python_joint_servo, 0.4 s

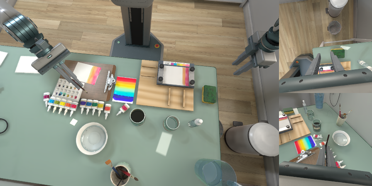R joints 108 50 -103 110 -84 46 7, 669 -145 200, 40 52 -75, 80 -61 1, 5. L joints 132 77 -122 103 -79 97 -64, 496 543 177, 0 0 -100, 100 4 0, 40. Torso joints 556. Base. Camera 863 145 770, -31 -5 -95, -12 99 -1
right.servo_j([1.889, 0.875, -1.797, 1.916, -1.466, 0.809, 0.129])
right.gripper.move(0.005)
left.servo_j([2.306, 1.340, -2.132, 1.794, -1.382, 1.688, -1.115])
left.gripper.move(0.040)
torso.move(0.556)
base.move(0.000, 0.000, 0.000)

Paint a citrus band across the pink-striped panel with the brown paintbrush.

right.servo_j([1.893, 1.157, -1.849, 2.039, -1.506, 0.796, 0.084])
right.gripper.move(0.000)
left.servo_j([2.308, 1.337, -2.131, 1.791, -1.380, 1.691, -1.116])
torso.move(0.554)
